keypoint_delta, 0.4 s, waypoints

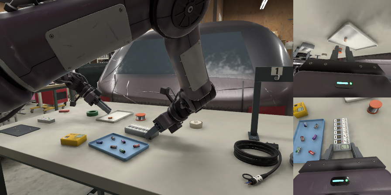R 15 255 646, -59 67 45, 60 0 80, 55. L -195 224 874, 70 71 7, -10 0 99, 22. Camera 275, -1 19 98, 100 3 0

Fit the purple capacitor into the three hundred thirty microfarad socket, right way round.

R500501500506500508494501492 L553470425500511433459511428
